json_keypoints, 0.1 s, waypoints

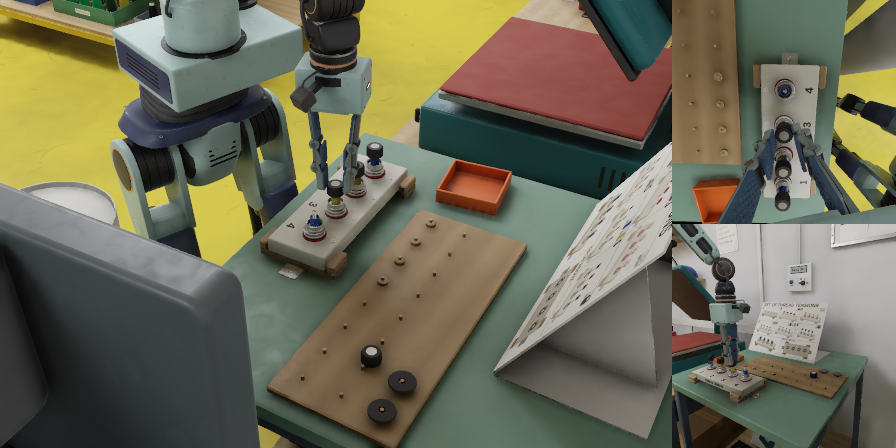R 431 -27 105, 1 0 -100, -80 -60 0, 26. Base. Camera 1208 -640 771, -62 49 -61, 63 78 -1
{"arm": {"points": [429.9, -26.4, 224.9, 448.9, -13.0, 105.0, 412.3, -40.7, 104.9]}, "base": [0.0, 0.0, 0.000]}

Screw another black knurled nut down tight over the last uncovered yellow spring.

{"arm": {"points": [429.3, -25.8, 224.1, 449.0, -32.8, 104.2, 409.9, -20.3, 104.0]}, "base": [0.5, -0.3, 0.000]}
